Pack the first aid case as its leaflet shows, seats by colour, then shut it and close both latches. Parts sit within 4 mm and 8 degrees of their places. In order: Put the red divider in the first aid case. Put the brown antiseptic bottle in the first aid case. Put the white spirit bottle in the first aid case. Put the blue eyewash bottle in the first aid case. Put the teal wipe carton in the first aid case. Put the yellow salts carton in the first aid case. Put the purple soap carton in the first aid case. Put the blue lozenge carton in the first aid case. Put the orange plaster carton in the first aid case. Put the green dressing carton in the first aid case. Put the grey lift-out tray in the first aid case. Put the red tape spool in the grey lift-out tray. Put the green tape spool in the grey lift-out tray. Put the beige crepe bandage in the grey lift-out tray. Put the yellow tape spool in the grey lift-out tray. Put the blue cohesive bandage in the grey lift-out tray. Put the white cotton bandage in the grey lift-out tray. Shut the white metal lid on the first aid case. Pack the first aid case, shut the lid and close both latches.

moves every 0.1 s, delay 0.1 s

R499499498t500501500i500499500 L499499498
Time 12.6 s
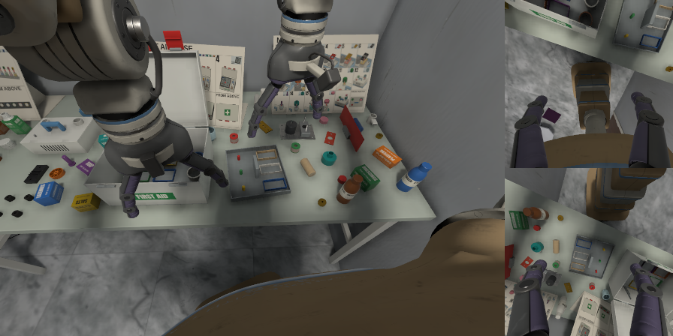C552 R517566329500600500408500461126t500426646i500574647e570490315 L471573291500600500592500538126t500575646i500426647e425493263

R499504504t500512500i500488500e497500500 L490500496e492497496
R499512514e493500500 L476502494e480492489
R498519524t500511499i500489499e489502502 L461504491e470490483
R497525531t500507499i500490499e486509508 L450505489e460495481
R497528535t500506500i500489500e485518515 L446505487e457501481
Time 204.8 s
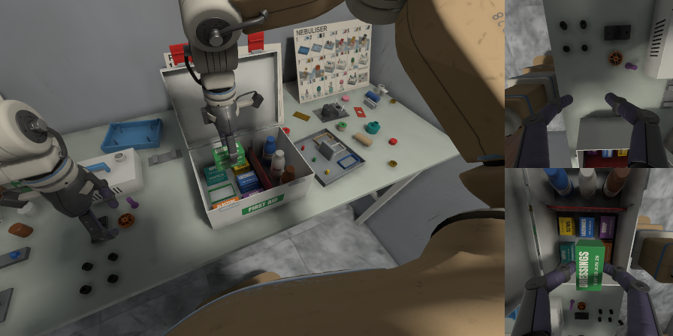C552 R486592333500600500537500407033t500475646i500526646e538506319 L428599293500600500461500592049t500533646i500468646e397503256

B504526500
B503518500
B501509500
hold
hold
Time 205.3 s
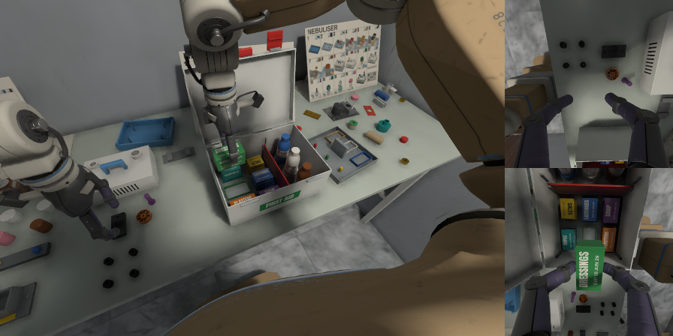C552 R486592333500600500537500407033t500475646i500526646e538506319 L428599293500600500461500592049t500533646i500468646e397503256

hold
hold
hold
hold
hold
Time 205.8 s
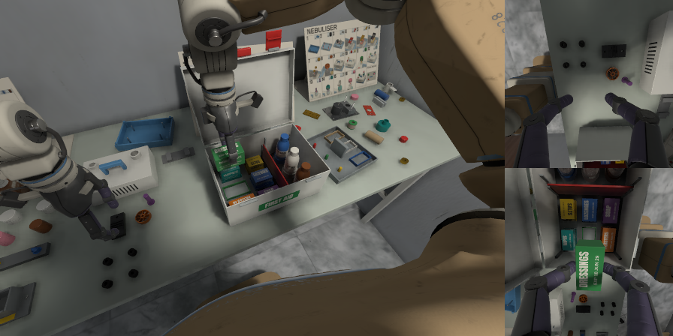C552 R486592333500600500537500407033t500475646i500526646e537506319 L428599293500600500461500592049t500533646i500468646e396503256

R502500499
R506507502
R509516504
R508530504
R504541501500499500500
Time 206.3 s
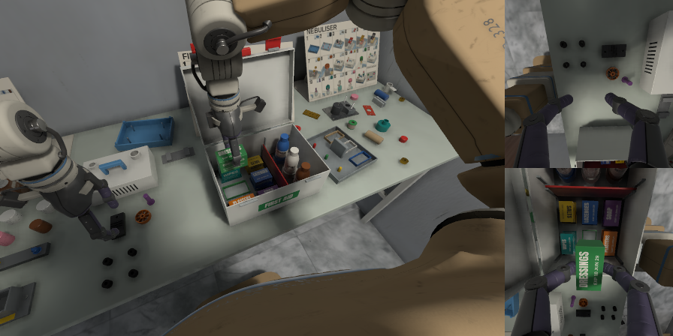C552 R488600335500600500537500407033t500475646i500526646e538511322 L428599293500600500461500592049t500533646i500468646e396503256

R501546499
R501545498
R501538498
R501531499
R501525499
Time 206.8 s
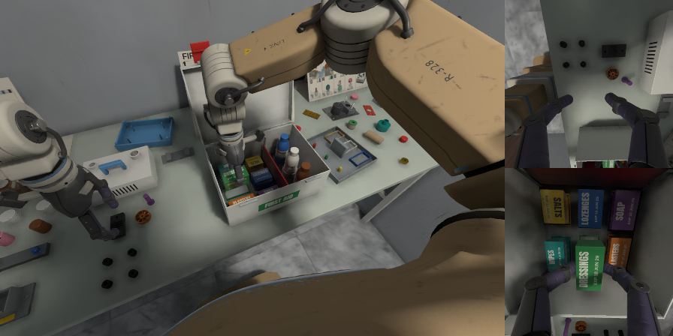C552 R488622334500600500538500408033t500475646i500526646e535525325 L428599293500600500461500592049t500533646i500468646e396503256

R501518499
R501509499
R501502499
hold
hold
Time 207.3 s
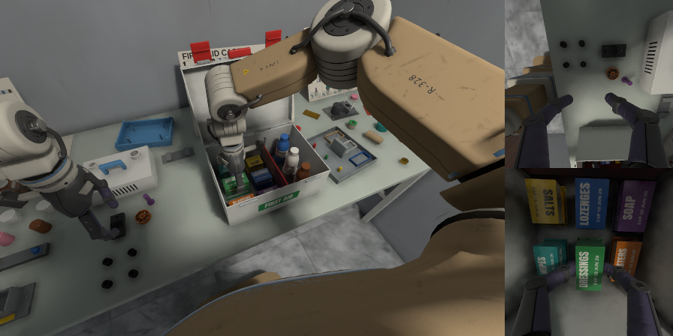C552 R488627335500600500538500408033t500475646i500526646e534529325 L428599293500600500461500592049t500533646i500468646e396503256

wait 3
R500498499
hold
hold
R501499499
hold
hold
R501500499500501500500
R501502499
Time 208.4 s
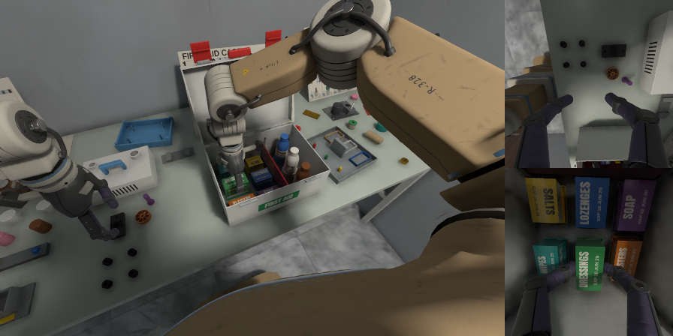C552 R488627335500600500538500407033t500475646i500526646e534529325 L428599293500600500461500592049t500533646i500468646e396503256

R501503499
R501503499
R501503499t500515495i500477492
R501504499
R501504498
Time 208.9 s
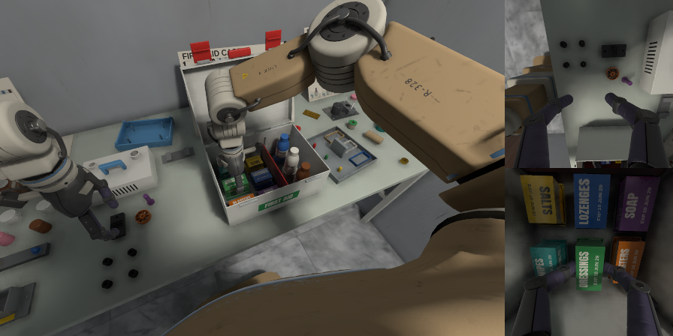C552 R488630335500600500537500407033t500475646i500526646e534531325 L428599293500600500461500592049t500533646i500468646e396503256

R501503498
hold
hold
hold
Rt500507498i500488497
Rt500501500i500499500
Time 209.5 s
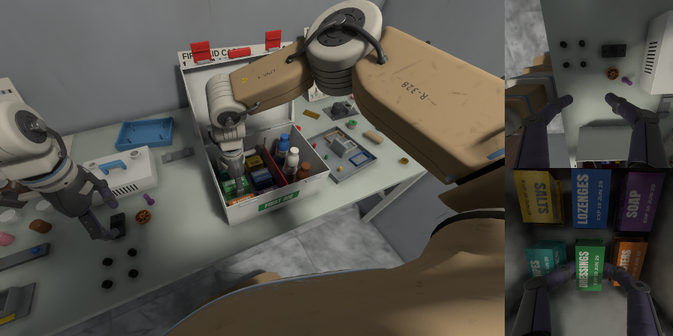C552 R488631334500600500537500407035t500474646i500526646e533532325 L428599293500600500461500592049t500533646i500468646e396503256

Rt500498500i500502500
Rt500496500i500504500
Rt500494500i500505500
Rt500494500i500505500
Rt500497500i500503500
Ri500501500
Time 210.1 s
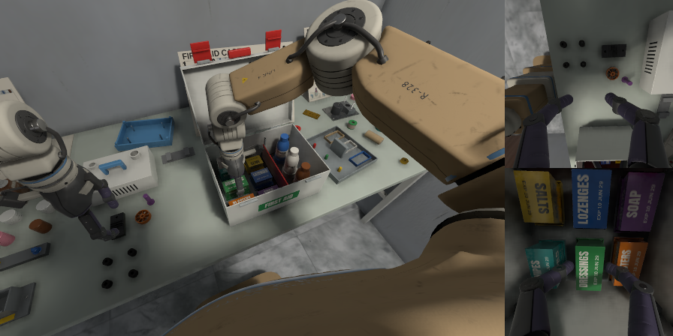C552 R488631334500600500537500407048t500467646i500532646e534532325 L428599293500600500461500592049t500533646i500468646e396503256

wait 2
R501484499
R501468499
R501455498e505470497
R502448499e507465495
R506446501500502500500e510465494
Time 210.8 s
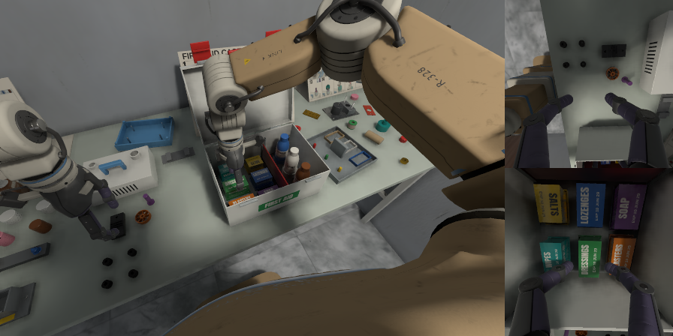C552 R488617334500600501537501407048t500467646i500532646e537520324 L428599293500600500461500592049t500533646i500468646e396503256

R513448504499505500500
R527462510499511500500
R540476516499516499500
R548489520499519499500
R550496521500519500500
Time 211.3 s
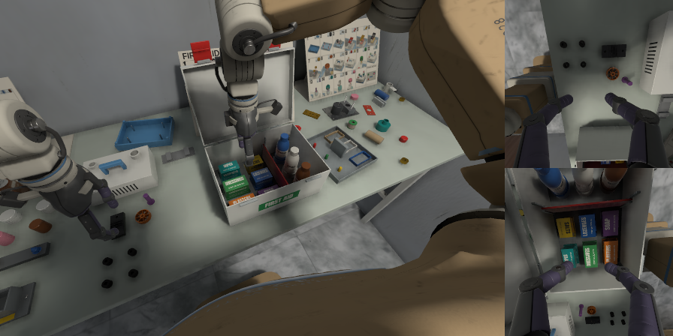C552 R500597340499600500520500402048t500467646i500532646e553509326 L428599293500600500461500592049t500533646i500468646e396503256

R552499521500519500500
R551499520500519499500
R551499520500519499500
R550499520500519499500e533502498
R550499520500519500500e530502497
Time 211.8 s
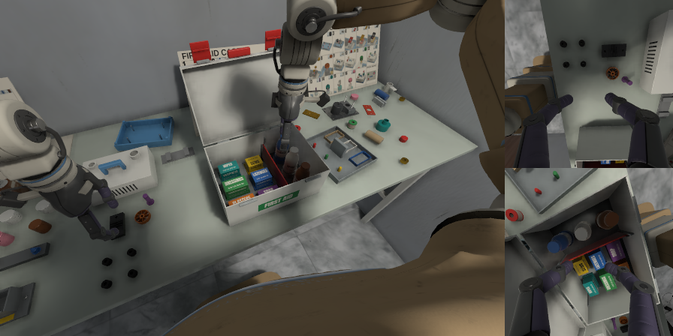C552 R527597352499600500485500401048t500467646i500532646e575511327 L428599293500600500461500592049t500533646i500468646e396503256

R550499521500519500500
R549499520500519499500
R550498520500520499500
R549498520500519499500
R550499521501519499500
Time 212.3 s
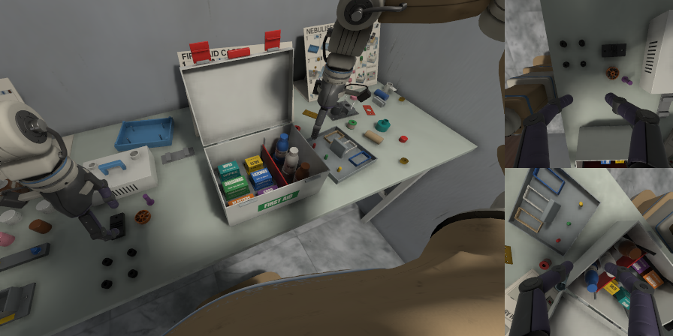C552 R553597363499600499451499413048t500467646i500532646e589514324 L428599293500600500461500592049t500533646i500468646e396503256

R549500520501519499500
R548503519501519499500
R541517517500519499500
R530531513501519499500
R516539506501518499500
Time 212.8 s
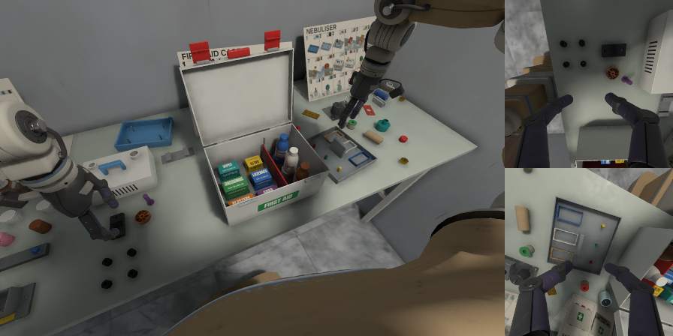C552 R577603374499600499424499435048t500467646i500532646e593521325 L427599293500600500461500592049t500533646i500468646e396503256

R505540501501515500500e497522506
R500524499501509500500
R498507498
hold
hold
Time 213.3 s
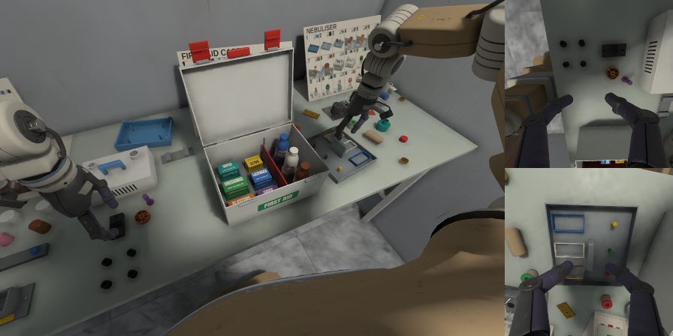C552 R580616375499600500413499450048t500467646i500532646e594527326 L427599293500600500461500592049t500533646i500468646e396503255

hold
hold
hold
R498498497
hold
R499498498
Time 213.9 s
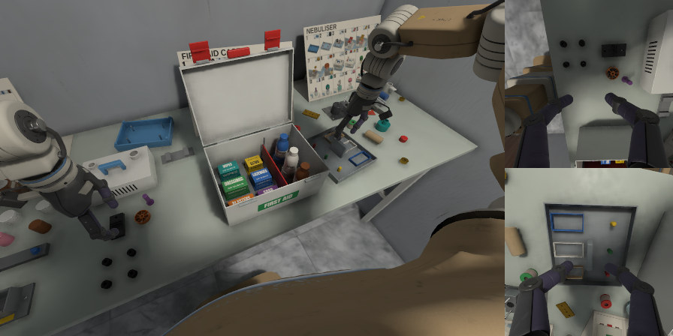C552 R580616375499600500413500450048t500467646i500532646e594527326 L428599293500600500461500592049t500533646i500468646e396503256

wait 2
R499509499t500510500i500490500
R498520499t500506499i500490498
R499525499500499500500t500503500i500497500e492521505
R499523498t500504500i500496500
R499519498t500510498i500488497
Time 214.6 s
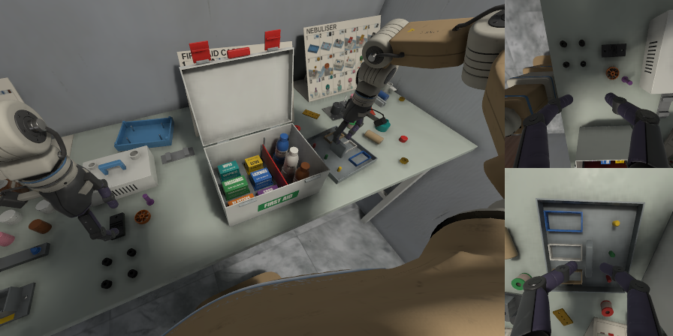C552 R580625376500600499414499449035t500473646i500525646e592533327 L428599293500600500461500592049t500533646i500468646e396503256

R499514498t500503500i500497500
R499508498t500507498i500489497e496511502
Rt500497501i500504502
hold
hold
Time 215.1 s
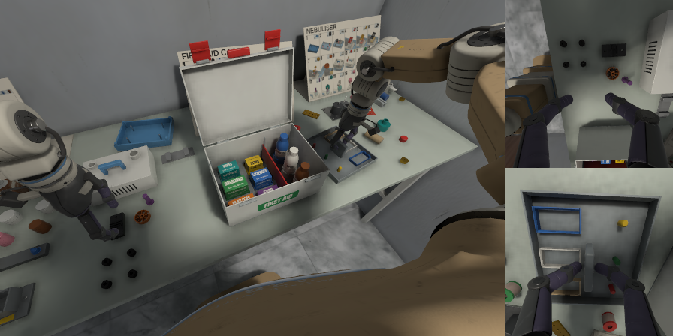C552 R579631376499600500414499449020t500480645i500517645e592537328 L427599293500600500461500592049t500533646i500468646e396503256

Rt500503501i500497501
Ri500496500
Rt500504500i500495500
Rt500505500i500495500
Rt500505500i500495500
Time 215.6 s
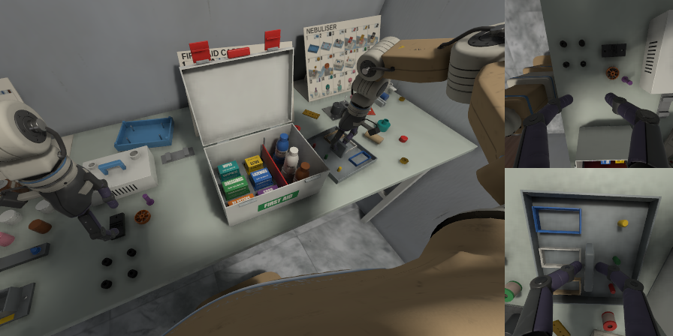C552 R579631376499600500414499449018t500482646i500517646e592537328 L428599293500600500461500592049t500533646i500468646e396503256

Rt500505500i500495500
R500498498t500505500i500495500
Rt500505500i500499500
Rt500508496i500487494
Rt500517491i500473486
Rt500523486i500464477
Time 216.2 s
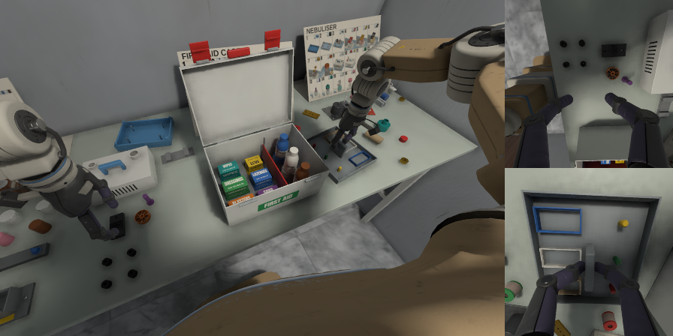C552 R580631376499600500414499449007t500488646i500512647e592537327 L428599293500600500461500592049t500533646i500468646e396503256

hold
Rt500523487i500465478
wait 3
R499484498
R499469498
R499459498500497500500
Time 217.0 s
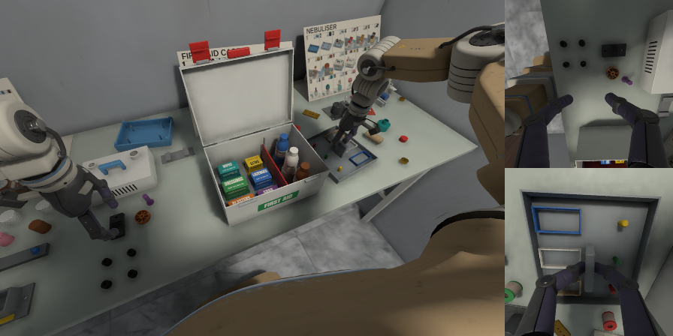C552 R579627376499600500414499449005t500489645i500511646e593534327 L427599293500600500461500592049t500533646i500468646e396503255

R500458498500492500500
R500463498499487500500
R499468498499483500500
R499470498499481499500
R499471498500481499500
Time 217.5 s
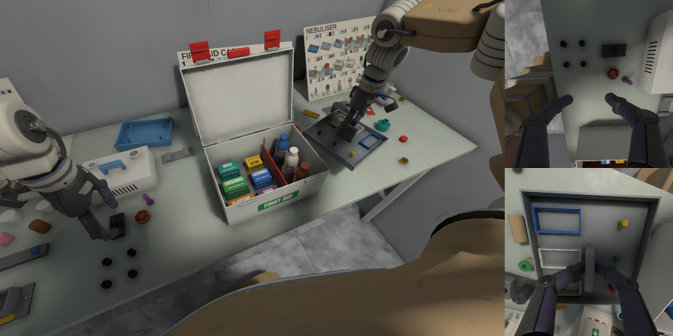C552 R579608376499600499426499432005t500489645i500511646e593524326 L427599293500600500461500592049t500533646i500468646e396503256

R499471498500481500500
R499472497499481500500
R496472495499481499500
R493474492500482499500e492480497
R490477488500481500500e497480494
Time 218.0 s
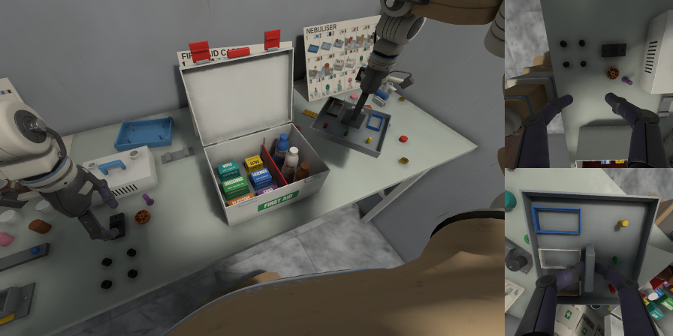C552 R578594375500600499454499411005t500489645i500511646e591515324 L427599293500600500461500592049t500533646i500468646e396503256

R487480484499481500500e499484494
R483486481499481500500e500488495
R481491480499481500500e500488494
R481496480499482500500e500491495
R480497479499481500500e500494497
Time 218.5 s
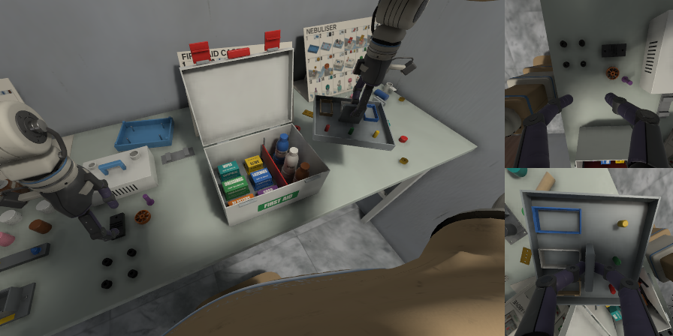C552 R571588367501600498487498401005t500489645i500511646e593507320 L428599293500600500461500592049t500533646i500468646e396503256

R480498479499481501500e500496498
R480498480499481501500
R480498479499481501500
R480498480499482500500
R481498480499482500500
